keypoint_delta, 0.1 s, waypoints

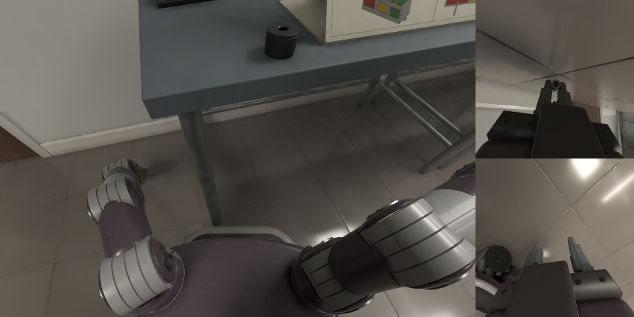R 438 754 163, 1 100 1, 96 0 -28, 52. L -542 906 526, -58 71 41, -58 0 -82, 16. Base. Head 0 55. Camera 938, 0 82 57, 100 0 0

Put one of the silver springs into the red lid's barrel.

R500499500500501500500501500 L499466499504500504499500497 B500500500 E501500
